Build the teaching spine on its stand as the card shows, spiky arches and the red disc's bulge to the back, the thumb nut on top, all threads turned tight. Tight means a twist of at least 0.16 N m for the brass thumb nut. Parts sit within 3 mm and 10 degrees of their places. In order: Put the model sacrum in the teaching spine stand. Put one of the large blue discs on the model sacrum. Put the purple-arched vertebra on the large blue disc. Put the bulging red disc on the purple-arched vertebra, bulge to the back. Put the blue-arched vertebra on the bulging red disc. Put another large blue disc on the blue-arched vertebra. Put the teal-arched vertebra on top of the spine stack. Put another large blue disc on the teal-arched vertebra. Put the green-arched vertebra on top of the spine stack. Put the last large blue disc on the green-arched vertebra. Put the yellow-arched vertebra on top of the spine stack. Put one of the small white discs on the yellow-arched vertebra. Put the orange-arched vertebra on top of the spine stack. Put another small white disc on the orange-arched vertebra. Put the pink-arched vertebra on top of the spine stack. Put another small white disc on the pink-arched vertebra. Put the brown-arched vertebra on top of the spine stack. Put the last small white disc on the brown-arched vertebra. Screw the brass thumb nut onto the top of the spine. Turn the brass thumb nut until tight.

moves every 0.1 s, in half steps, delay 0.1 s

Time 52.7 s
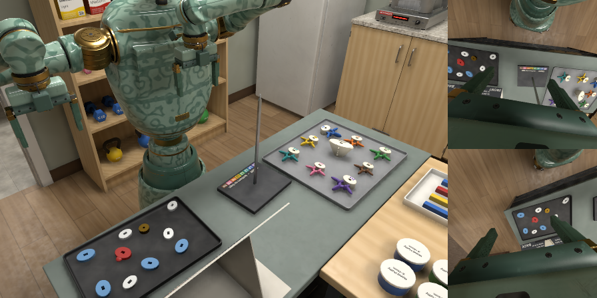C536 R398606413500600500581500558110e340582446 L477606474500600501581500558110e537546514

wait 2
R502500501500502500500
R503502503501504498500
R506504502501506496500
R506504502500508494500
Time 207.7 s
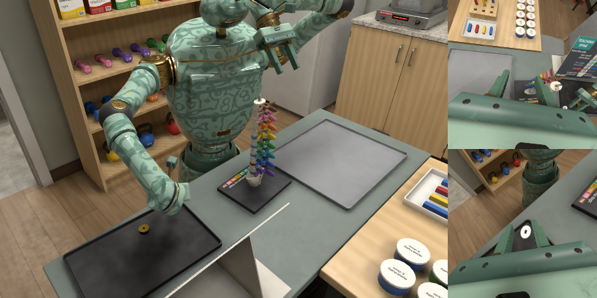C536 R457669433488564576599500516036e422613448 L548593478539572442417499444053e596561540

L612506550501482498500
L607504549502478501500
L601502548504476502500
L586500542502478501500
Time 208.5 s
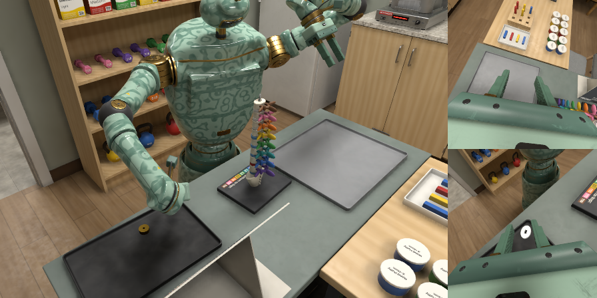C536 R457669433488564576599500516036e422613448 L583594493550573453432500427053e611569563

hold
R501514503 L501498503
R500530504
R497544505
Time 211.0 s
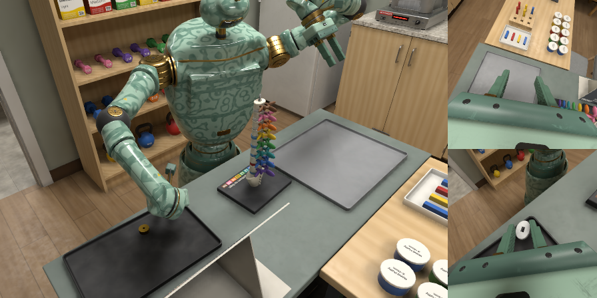C536 R453676434481567571596500527030e419615449 L583594493550573454432500426053e611569563

R453466461485444494500
R454468455485440494500
R461468451488440493500
R469466449490440493500
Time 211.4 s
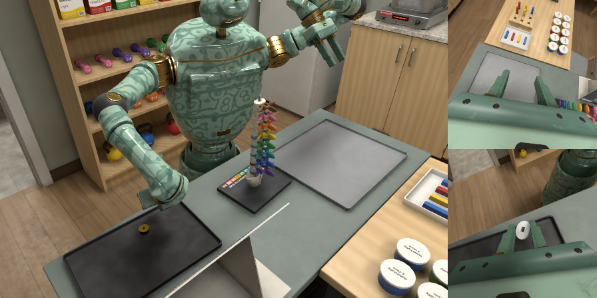C536 R443669426459575552578500562030e419604449 L583594493550573454432500426053e611569563

R474464447491438491500
R480464446493438492500
R486464447495440493500
R493462446495438493500
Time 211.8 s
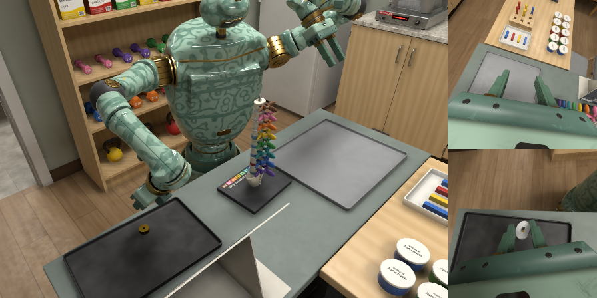C536 R438662414447580527544499590030e419597451 L583594493550573454432500426053e611569563

R499462447497438494500
R503460449498438495500
R510460448498438495500
R513460448500438496500
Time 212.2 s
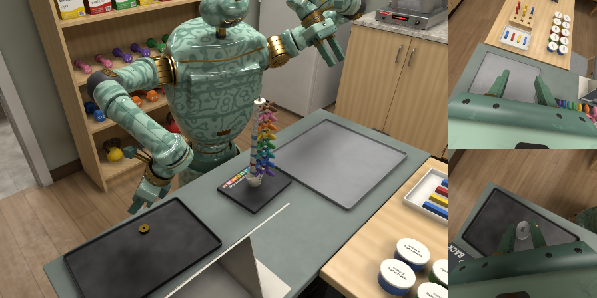C536 R438654403445583500500499600030e417591452 L583595493550573454432500426053e611569563

R518460451499438497500
R522460451498438499500
R528460454498438499500
R529460454498440499500
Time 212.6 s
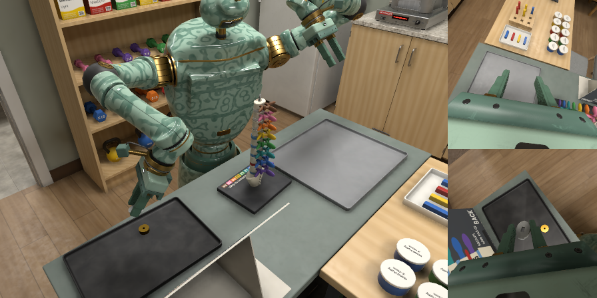C536 R442646392451584477456499590030e416588454 L583594493550573454432500426053e611569563

R536458456498438499500
R538460459497438501500
R543460462497438501500
R546460466497440501500
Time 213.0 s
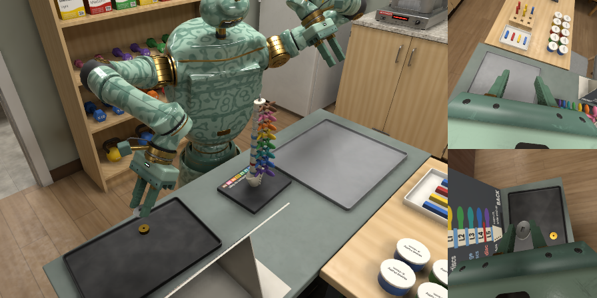C536 R450638383466584457421499561030e414586455 L583595493550573454432500426053e611569563

R550460470496440500500
R555462475495438502500
R559462480493438501500
R560462485494438499500
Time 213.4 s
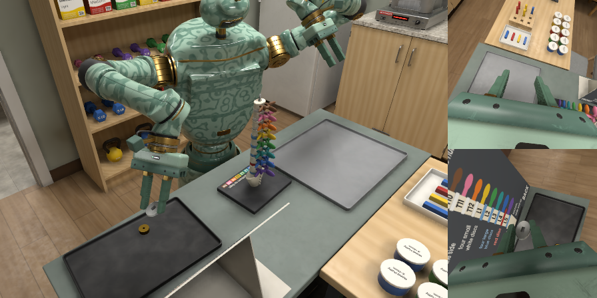C536 R461630377488582445402499520030e413586455 L583594493550573454432500426053e611569563

R562462491494438499500
R564462496494438499500
R566464504495438497500
R567464511496438495500
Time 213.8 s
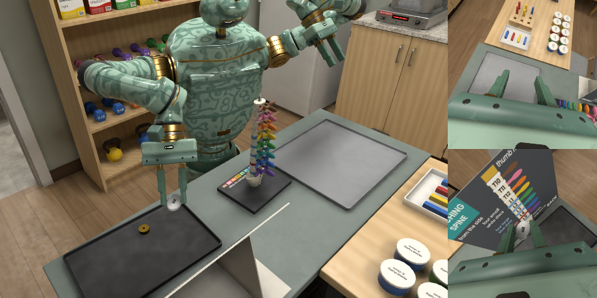C536 R475622375514580442403499475030e413587455 L583594493550573454432500426053e611569563

R566464520494440494500
R565466526494440494500
R565468535496438495500
R562468541496438495500
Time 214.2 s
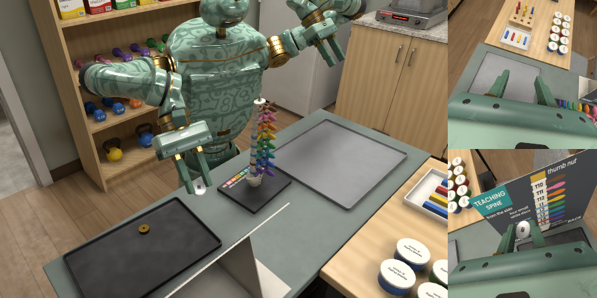C536 R489615379541577451423499436030e414588454 L583594493550573454432500426053e611569563

R559468550497438494500
R556470556497438494500
R552470563497438494500
R545472568498438492500
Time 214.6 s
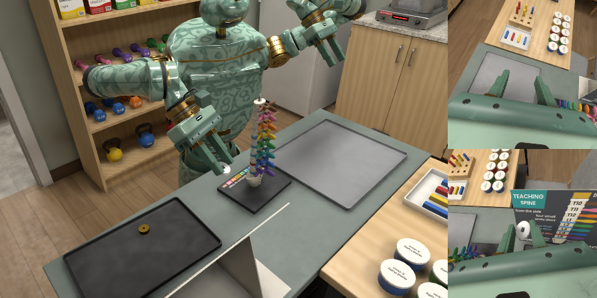C536 R501608390561574472459499409030e417589453 L583594493550573454432500426053e611569563

R539474574499438493500
R535474578501438494500
R530476583501438494500
R526478587501436494500
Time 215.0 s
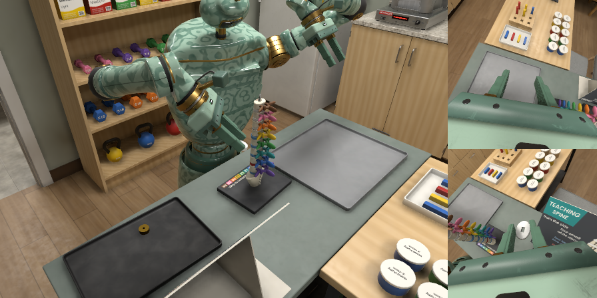C536 R509602405571570502503500400030e422589452 L583594493550573454432500426053e611569563

R518482587501436494500
R512484586502438496500
R507486588504438497500
R505486587504438497500
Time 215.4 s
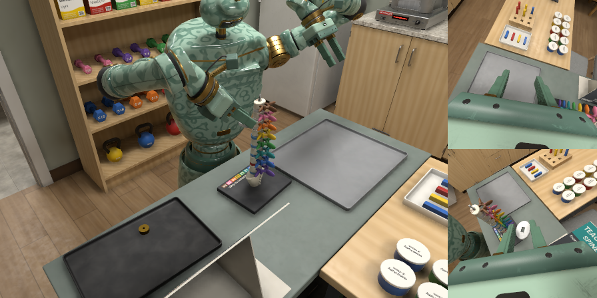C536 R513599423566567534546499411030e428588451 L583595493550573454432500426053e611569563

R502490585504436497500
R500494580503436499500
R500496575502440501500
R500498571502444501500
